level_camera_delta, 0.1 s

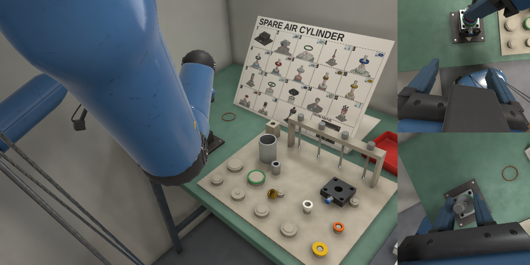R -97 515 746, -21 87 45, 91 1 41, 37. L -236 476 678, 45 86 23, 45 0 -89, 94. Base. Camera 1431, -10 61 78, 99 15 0

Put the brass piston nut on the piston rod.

R520500470489486491500 L500500500 B500500500
